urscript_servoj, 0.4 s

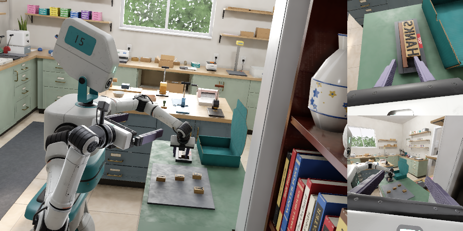R joints 21 59 48 112 -48 88 -8, 330 -317 1330, 47 88 -7, 87 -48 -13, 128. L joints 85 59 -100 92 -124 98 127, 475 512 894, -2 61 -79, 100 3 0, 56. Torso joints 372. Base. Camera 449 -1414 1704, -2 96 -29, 99 5 10
servoj([0.3695, 1.0267, 0.8456, 1.9577, -0.8424, 1.5330, -0.1423]) # right
rq_move(0) # right
servoj([1.4787, 1.0311, -1.7510, 1.5974, -2.1559, 1.7018, 2.2125]) # left
rq_move(144) # left
set_torso([0.372])
set_base([0.000, 0.000, 0.0000])

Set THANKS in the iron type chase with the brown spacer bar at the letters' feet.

servoj([0.3695, 1.0267, 0.8464, 1.9581, -0.8422, 1.5333, -0.1418]) # right
servoj([1.5472, 1.1345, -1.7353, 1.7828, -2.1938, 1.7085, 2.0734]) # left
set_base([0.000, 0.000, -0.0003])
